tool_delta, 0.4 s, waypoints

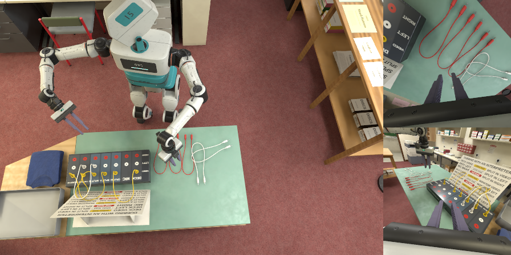R -562 1309 499, 67 48 -57, -65 0 -76, 26. L -53 1376 345, 18 97 -17, 68 0 74, 29. Base. Camera 1507, 2 93 37, 100 -2 0

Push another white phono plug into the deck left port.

R500500500500500500500 L412520538515481546500 B500500500
